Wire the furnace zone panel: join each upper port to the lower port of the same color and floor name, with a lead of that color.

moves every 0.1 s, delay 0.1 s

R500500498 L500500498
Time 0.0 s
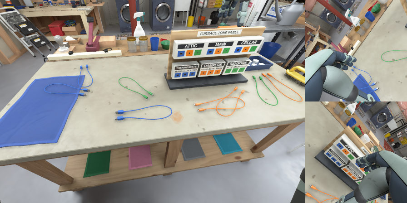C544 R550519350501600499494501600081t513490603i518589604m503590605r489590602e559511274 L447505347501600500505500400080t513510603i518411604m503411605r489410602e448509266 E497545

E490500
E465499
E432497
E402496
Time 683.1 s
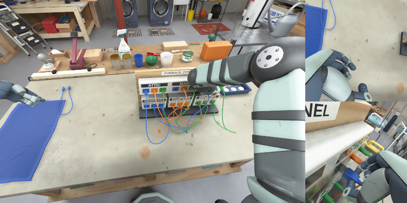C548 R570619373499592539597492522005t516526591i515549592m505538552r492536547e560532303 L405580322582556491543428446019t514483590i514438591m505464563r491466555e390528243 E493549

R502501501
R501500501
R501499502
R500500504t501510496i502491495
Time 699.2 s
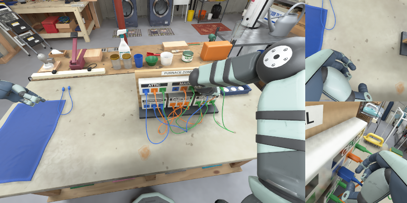C548 R569619372494587548599500511013t514522590i514557591m506537562r492534555e562532302 L405580322582556491543428446019t514483590i514438591m505464563r491466555e390528243 E493549

Rt501504500
Rt501504500i501495500
Ri500495500
Rt500502500i500495500
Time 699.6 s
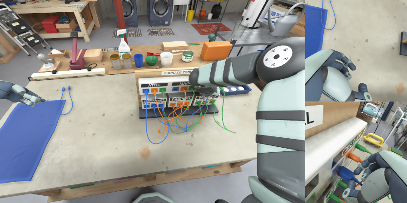C548 R569619372494587548599500511006t515526591i515552592m506537562r492534555e562532303 L405580322582556491544428446019t514483590i514438591m505464563r491466555e390528243 E493549

Rt499497500i500495500
Rt500502498i501496498
Rt501511494i502490493m500500498r500500498
Rt503519490i504485488m500500497
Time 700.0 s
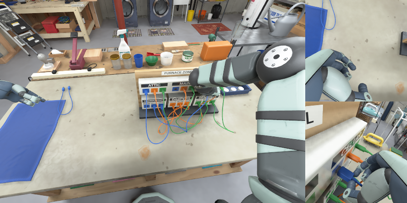C548 R569619372494587548599500511005t514525590i515548591m506537562r492534555e562532303 L405580322582556491543428446019t514483590i514438591m505464563r491466555e390528243 E493549

Rt502515493i503487492r500500497
Rt502512494i503489493m500500497
Rr500500498
Rm500500497r500500498
hold
Rm500500497r500500498
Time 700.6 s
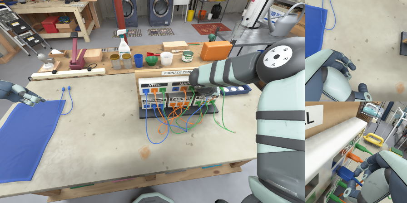C548 R569619372494587548599500511004t514526590i515548592m506537556r492534551e562532303 L405580322582556491543428446019t514483590i514438591m505464563r491466555e390528243 E493549

hold
Rm500500498r500500498
R502500498
R502500497
R503500497m500501499r500501499
R502499497
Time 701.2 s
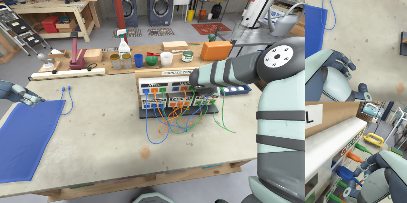C548 R570619372494587548599500511004t515526590i515548591m506537554r492534548e563532302 L405580322582556491543428446019t514483590i514438591m505464563r491466555e390528243 E493549

hold
Rt501515493i503487492r499501499
hold
hold
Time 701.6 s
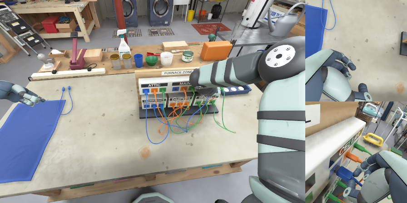C548 R570619371494587548599500511004t515526590i515548591m506538553r492535548e563531302 L405580322582556491544428446019t514483590i514438591m505464563r491466555e390528243 E493549

hold
hold
R501501500
hold
Rt501516491i503485490
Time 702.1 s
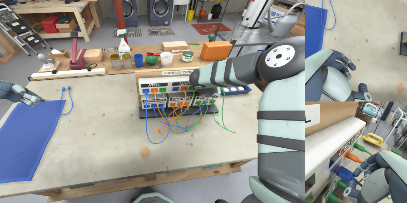C548 R570619371495587548599500511004t514527591i515548592m506538553r491536547e563531302 L405580322582556491543428446019t514483590i514438591m505464563r491466555e390528243 E493549

Rt501515492i503485491m500500499r500501500
Rt502517490i504484489
Rt502514493i503486492
Rt500505498i501495498m500500501r500499500
Rt500499500i500501500m500500501r500499500
hold
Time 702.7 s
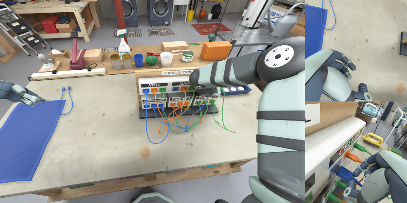C548 R570619372495587548599500511004t514526591i515548592m506538553r491536547e563532303 L405580322582556491543428446019t514483590i514438591m505464563r491466555e390528243 E493549

Rt500499500i500502500
Rt500498500i500502500
Rt500496500i500504500
Rt500494500i499504500
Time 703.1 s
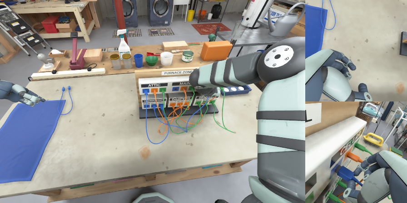C549 R570619372494587548599500511007t514525591i515550592m506538553r491536547e563532302 L405580322582556491544428446019t514483590i514438591m505464563r491466555e390528243 E493549

Rt500497500i499505500m500499503r500499502
Rt500501500m500499506r500499504
Rm500499506r500500505
Rm500500505r501499505
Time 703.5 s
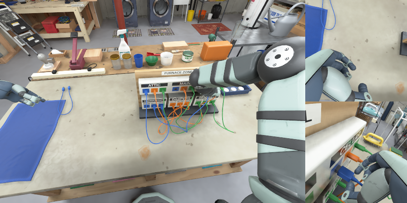C548 R570619372494587548599500511012t514522591i514555592m506537557r491535550e563532302 L405580322582556491544428446019t514483590i514438591m505464563r491466555e390528243 E493549

Rm500500503r501499504
Rm500500502r500499503
Rr500500502
R501499496
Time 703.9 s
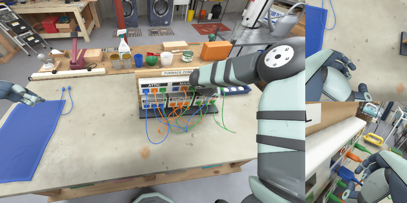C548 R570619372494587548599500511011t514523591i514556592m506536561r492534555e563532302 L405580322582556491543428446019t514483590i514438591m505464563r491466555e390528243 E493549

R501499494m500500501
R501499495
hold
hold
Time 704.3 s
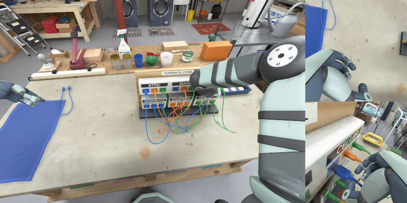C548 R570619370494587548599500511011t514523591i514556592m506536562r492534555e563531302 L405580322582556491543428446019t514483590i514438591m505464563r491466555e390528243 E493549

Rt500501500i500498500
Rt501505500i501495500
Ri501495500
Rt500504500i501495500
Ri501495500
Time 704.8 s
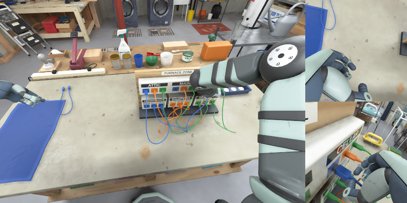C548 R570619370494587548599500511004t515527591i515551592m506536562r492534555e563531302 L405580322582556491544428446019t514483590i514438591m505464563r491466555e390528243 E493549

Ri500495500
Rt500501500i500495500
Rt500503500i500495500
Rt500504499i501496499
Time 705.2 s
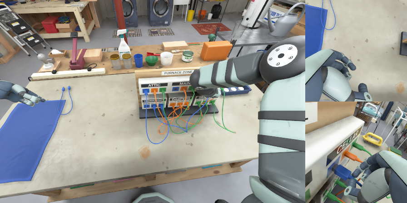C548 R570619370494587548599500511000t515529591i516545592m506536562r492534555e563531302 L405580322582556491544428446019t514483590i514438591m505464563r491466555e390528243 E493549

Rt500500499i500499499
Rt501504498i501495497m500500499r500500499
hold
Rt500505498m500500498r500500498
Ri501495497
Rt500506497i501494496m500500498
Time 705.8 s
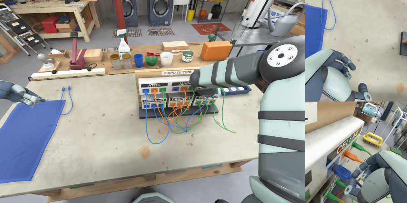C548 R570619370494587548599500511000t515530591i516544592m506536561r492534554e563531302 L405580322582556491544428446019t514483590i514438591m505464563r491466555e390528243 E493549

Rt501507497r500500499
Ri502493496m500500498r500500498
Rt501508496i502492495m500500498
Rt501509495i501491494m500500498r500500498
Rt501510495m500500498r500501498
